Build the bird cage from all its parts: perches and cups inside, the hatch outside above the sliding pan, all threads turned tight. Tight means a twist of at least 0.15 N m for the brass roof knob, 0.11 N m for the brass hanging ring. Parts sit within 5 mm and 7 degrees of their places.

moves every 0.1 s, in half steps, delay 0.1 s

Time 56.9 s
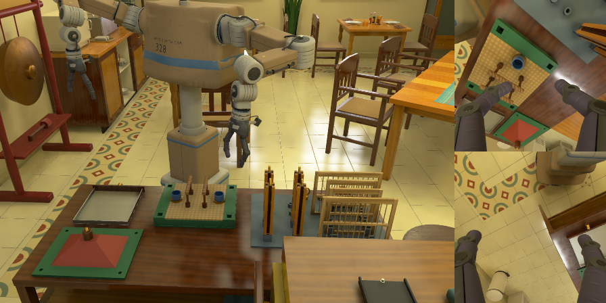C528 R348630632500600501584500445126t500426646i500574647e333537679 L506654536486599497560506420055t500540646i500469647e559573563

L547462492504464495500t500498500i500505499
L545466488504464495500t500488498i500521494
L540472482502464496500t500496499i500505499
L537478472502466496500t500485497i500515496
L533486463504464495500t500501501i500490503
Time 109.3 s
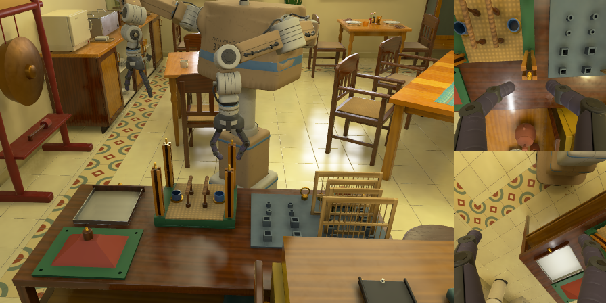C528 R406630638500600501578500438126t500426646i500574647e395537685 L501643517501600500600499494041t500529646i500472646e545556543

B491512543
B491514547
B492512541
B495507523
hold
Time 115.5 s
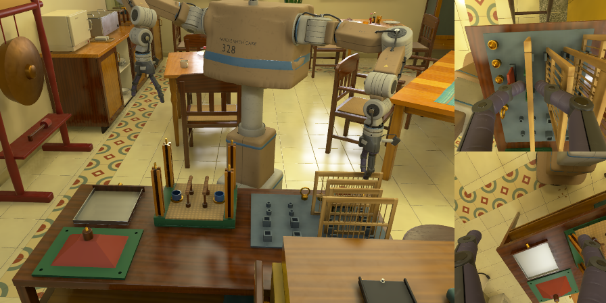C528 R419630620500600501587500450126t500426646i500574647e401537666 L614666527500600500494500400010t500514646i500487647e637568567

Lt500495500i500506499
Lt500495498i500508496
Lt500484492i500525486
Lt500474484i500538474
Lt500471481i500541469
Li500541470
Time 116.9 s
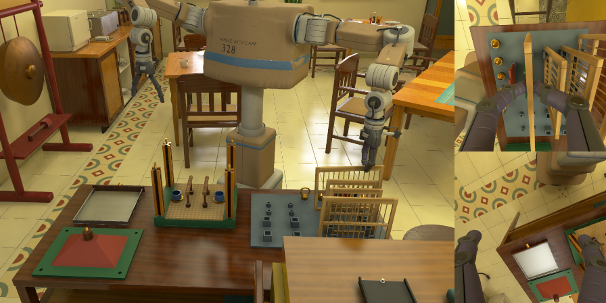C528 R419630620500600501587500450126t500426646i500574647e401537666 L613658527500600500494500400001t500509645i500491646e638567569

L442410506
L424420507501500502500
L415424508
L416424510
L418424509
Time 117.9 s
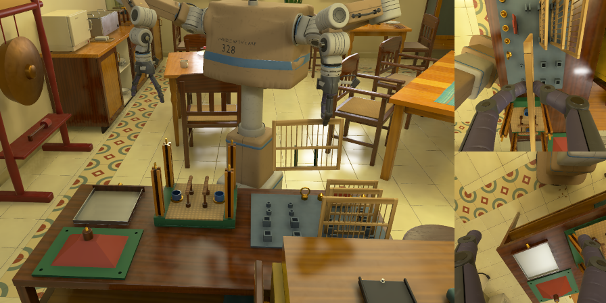C528 R418630620500600501587500450126t500426646i500574647e401537666 L573617529500600500494500400001t500509645i500491646e618539560

L412436518e422444504
L410448526
L406466538501500502500
L404482546502500503500e424474503
L403492549e426478506
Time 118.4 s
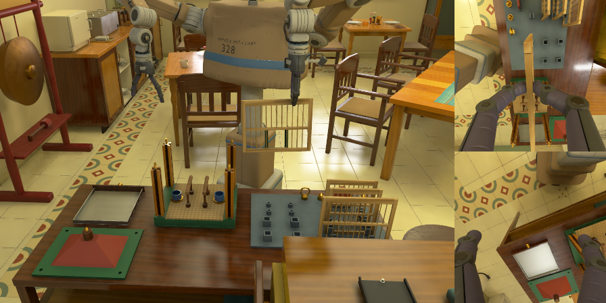C528 R418630621500600501587500450126t500426646i500574647e401537666 L548604535500600500494500400001t500509645i500491646e598525561

L404496553502500503500e426490502
L406498554e427498501
L404500553502500503500e422500504
L405500552503500505500e421504510
L407498551
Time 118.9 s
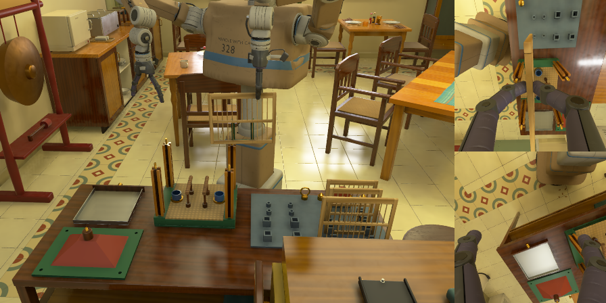C528 R418630621500600501587500450126t500426646i500574647e401537666 L521603549498600501494501400001t500509645i500491646e578521563

L406498554502500503500
L407498551502500503500
L407502544
L410506533500500504500
L429508519
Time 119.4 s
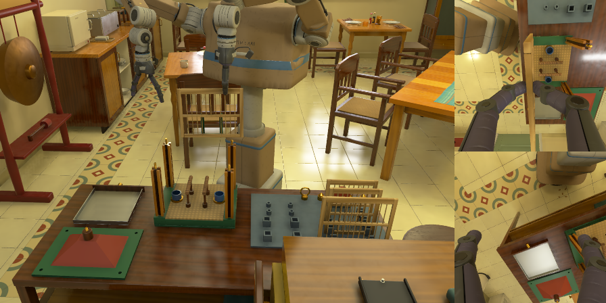C528 R418630621500600501587500450126t500426646i500574647e401537666 L495604561497600503494503400001t500509645i500491646e555524569

L452508506
L478504502
hold
hold
L506496501501500502500
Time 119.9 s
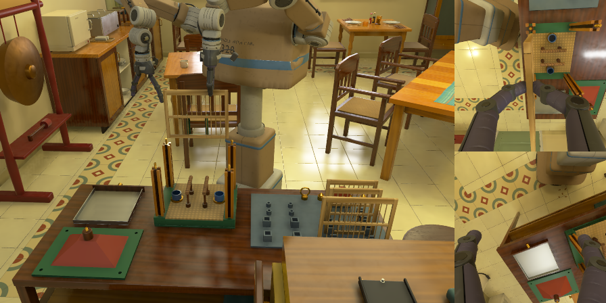C528 R418630621500600501587500450126t500426646i500574647e401537666 L485606563496600503494503400001t500509645i500491646e543527575

hold
hold
hold
hold
L508498502
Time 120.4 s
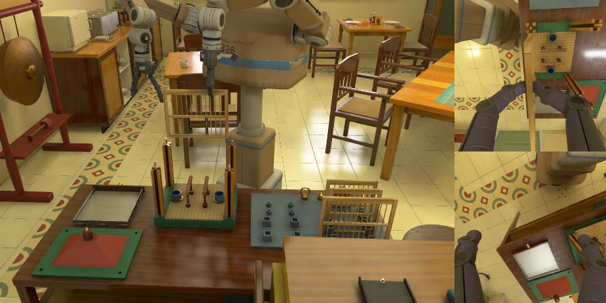C528 R418630621500600501587500450126t500426646i500574647e401537666 L485606563495600504494504400001t500509645i500491646e544527574

L512500500
hold
hold
hold
L505508504
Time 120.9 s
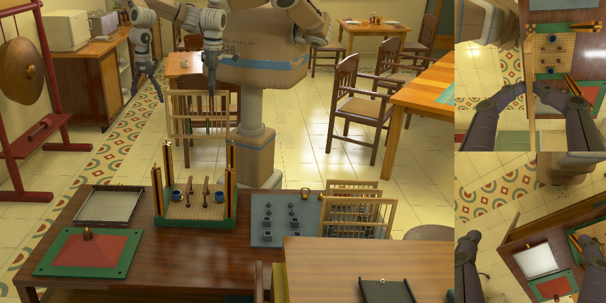C528 R418630621500600501587500450126t500426646i500574647e401537666 L486606563495600504494504400001t500509645i500491646e545527574

L506520506
L506526506501500502500
L506522501
L506514501
hold
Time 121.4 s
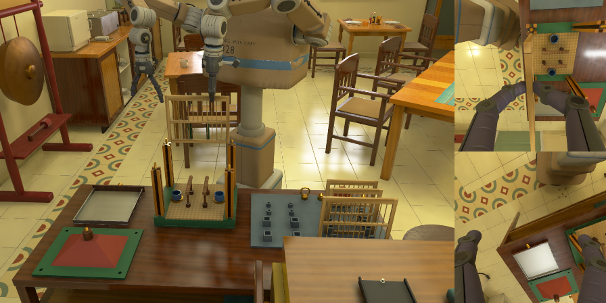C528 R418630621500600501587500450126t500426646i500574647e401537666 L486612563495600504494504400001t500509645i500491646e545530571

hold
hold
hold
hold
L506500501
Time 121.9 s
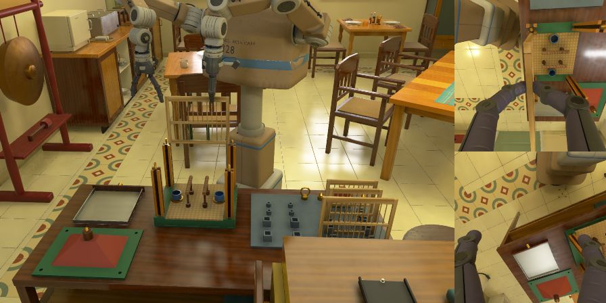C528 R418630621500600501587500450126t500426646i500574647e401537666 L486612563495600504494504400001t500509645i500491646e545530571

L506502501
L506504501
L506508501
L506508501
L504508502
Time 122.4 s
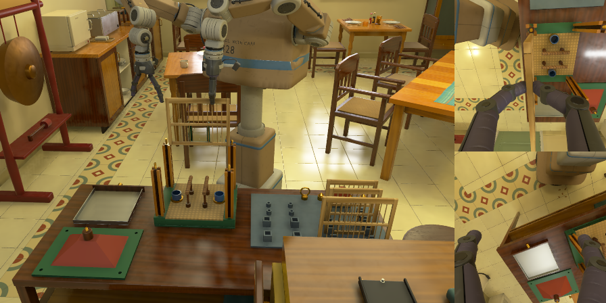C528 R418630621500600501587500450126t500426646i500574647e401537666 L487614563495600504494504400001t500509645i500491646e545531570

hold
hold
hold
hold
L504522500
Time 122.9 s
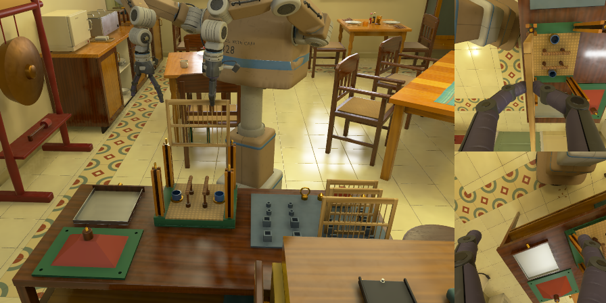C528 R418630621500600501587500450126t500426646i500574647e401537666 L486615563495600504494504400001t500509645i500491646e545532570

L504548500499502503500
L506564501
L506570501e485538488
L504572502500500500500
L504572502
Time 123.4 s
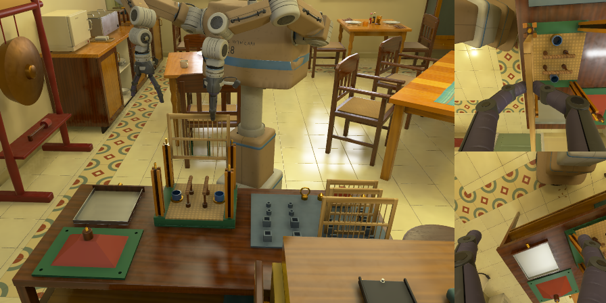C528 R418630621500600501587500450126t500426646i500574647e401537666 L487630563494600504493504400001t500509645i500491646e544539566

L504574502
L503572501
L503570501
L504566502
L504548502
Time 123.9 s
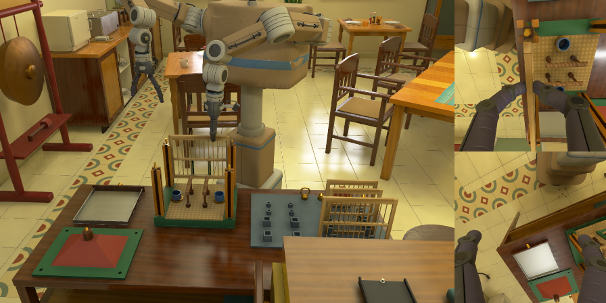C528 R418630621500600501587500450126t500426646i500574647e401537666 L486651563495600504493504400001t500509645i500491646e540552564

L506530501
L504518500
L504510502
L504504502
hold
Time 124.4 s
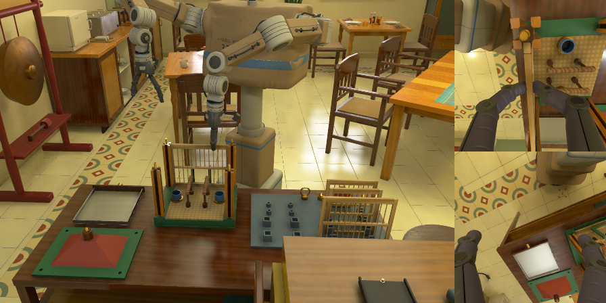C528 R418630621500600501587500450126t500426646i500574647e401537666 L486658563495600504493504400001t500509645i500491646e538559564

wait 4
L503496501
hold
hold
hold
Lt500485493i500524488
Lt500501500i500501500
Lt500502500i500498500
Lt500504500i500496500
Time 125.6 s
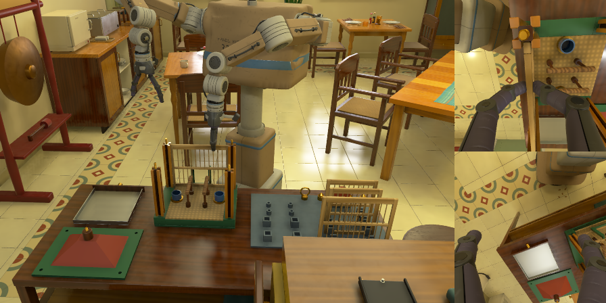C528 R418630621500600501587500450126t500426646i500574647e401537666 L486658563494600504493504400003t500510645i500490647e538559564

Lt500507500i500492500
Lt500508500i500492499
Lt500505501i500494500
hold
Li500499500
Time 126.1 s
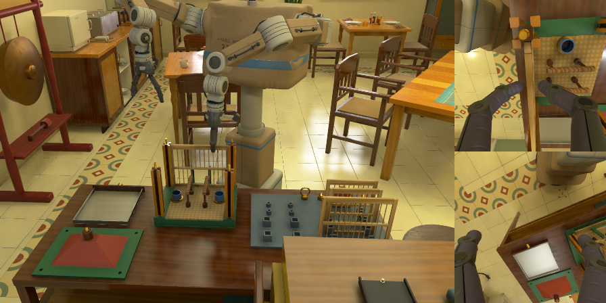C528 R418630621500600501587500450126t500426646i500574647e401537666 L486658563494600504493504400021t500519646i500482646e538559564

hold
hold
L504470502
L504442500
L517424489
L536424478
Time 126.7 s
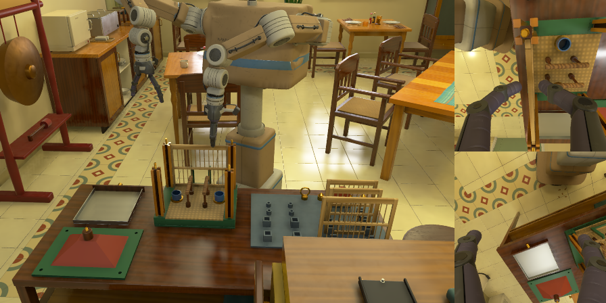C528 R418630621500600501587500450126t500426646i500574647e401537666 L487650563494600504493504400022t500519646i500481646e540555563

L556452458
L576482440499500498500e556478472
L585496432e557488471
L585498432499500498500e558494473
L585498432499500498500e561502473
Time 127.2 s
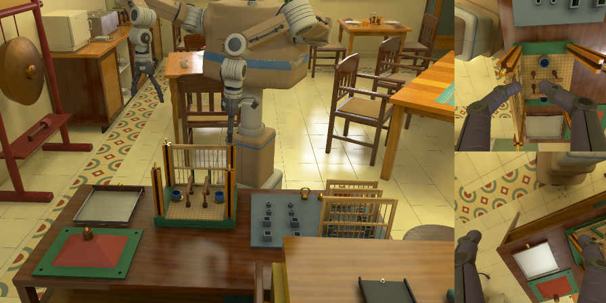C528 R418630620500600501587500450126t500426646i500574647e401537666 L504642548495600503493503400022t500519646i500481646e555546556

L585498432499500498500e562508475
L588498433e563516477
L590500436498500497500e561518481
L592504444e560520483
L596508454e564524486
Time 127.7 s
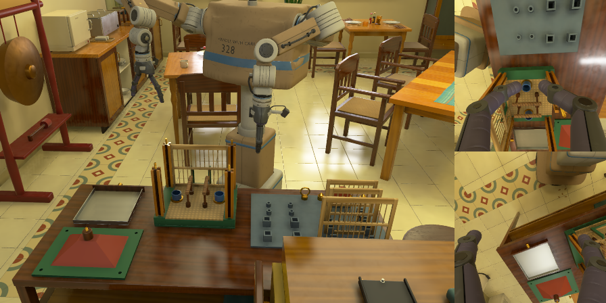C528 R418630621500600501587500450126t500426646i500574647e401537666 L526642530496600502493502400022t500519646i500481646e573547550

L602514467e574526489
L601518477499498498500e575524495
L601520481498498497500
L604520484
L604520484e569526509
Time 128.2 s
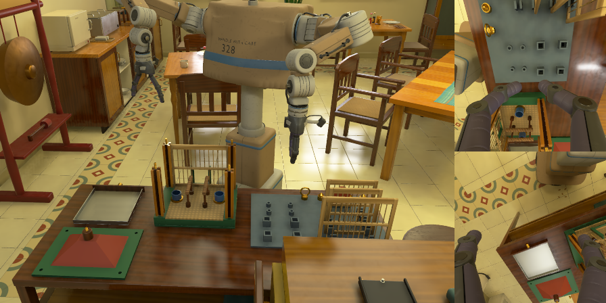C528 R418630621500600501587500450126t500426646i500574647e401537666 L554647522497600502494502400022t500519646i500481646e595553548

L602520486499500498500
L605522483
L603520483498500497500
L604520484e548528517
L602518486e551526520
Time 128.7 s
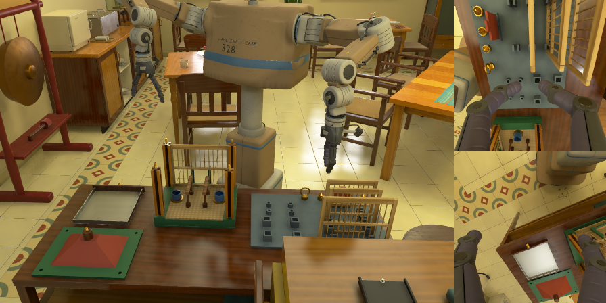C528 R418630620500600501587500450126t500426646i500574647e401537666 L582654517499600501494501400022t500519646i500481646e613558552

L598518490
L593516494
L574512498498498497500
L551506499
L524500501
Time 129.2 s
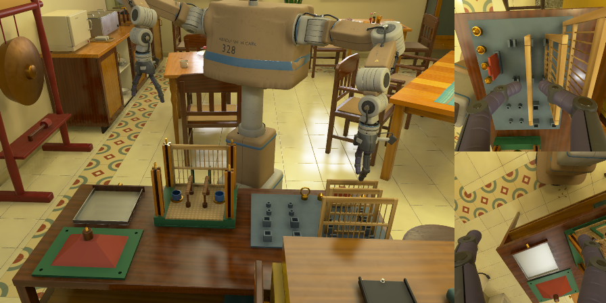C528 R419630620500600501587500450126t500426646i500574647e401537666 L606659514500600501495501400022t500519646i500481646e625564558

L507498503
hold
hold
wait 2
L496496505
L494496506
